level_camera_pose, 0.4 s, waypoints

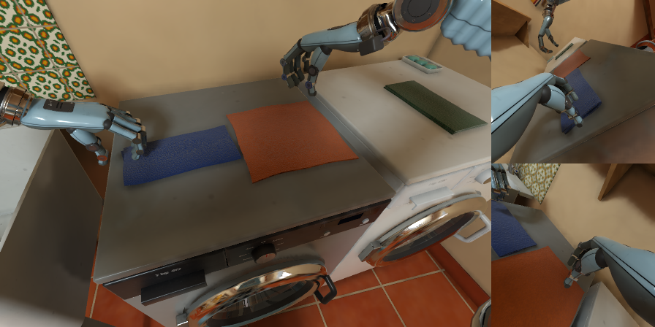R 131 248 484, 0 100 1, -64 0 77, 37, tips 16 62 127, 25 116 127, 7 116 127, -11 117 122, -28 119 106. L -276 342 350, 0 100 0, -94 0 -35, 49, tips 16 -57 128, 24 -122 128, 7 -122 127, -11 -123 122, -28 -125 106. Camera 392, 0 72 69, 100 0 0
R533562371500600501436500577037t500500500i500500500m500500500r500500500l500500500 L431586338500600500406500465049t500500500i500500500m500500500r500500500l500500500

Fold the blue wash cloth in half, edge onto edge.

R533562371500600501436500577038i500499500l499500500 L428593335506600502405506469050t500501500i500499500m500499500r500499500l500499500
